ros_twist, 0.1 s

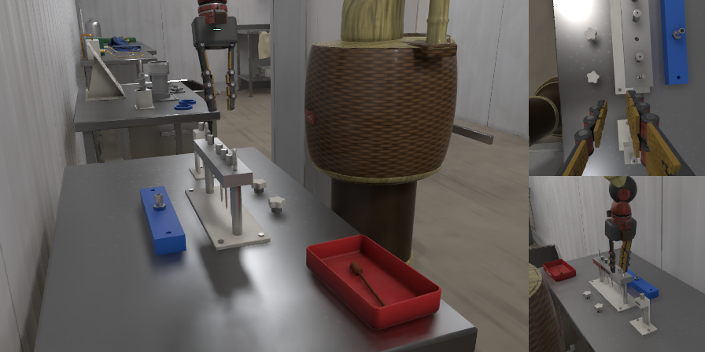R 466 127 200, 0 24 -97, 100 1 0, 28. Camera 689 1180 389, -28 -91 -32, -96 30 -2

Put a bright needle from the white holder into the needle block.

twist: {linear: {x: 0.053, y: -0.221, z: -0.022}, angular: {x: -0.48, y: -0.01, z: 0.04}}
gripper: {position: 0.028}
